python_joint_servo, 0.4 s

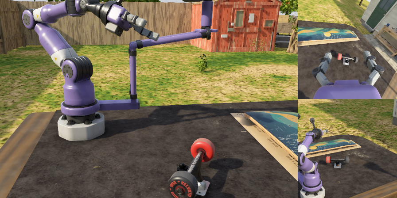R joints -49 -57 144 -2 22 155, 165 206 329, 59 74 -31, 79 -46 40, 82. Camera 833 111 371, -94 12 -30, 13 99 0
arm.servo_j([-0.856, -1.002, 2.507, -0.043, 0.384, 2.712])
arm.gripper.move(0.082)

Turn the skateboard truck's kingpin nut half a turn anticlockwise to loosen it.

arm.servo_j([-0.826, -0.790, 2.362, -0.025, 0.483, 2.271])
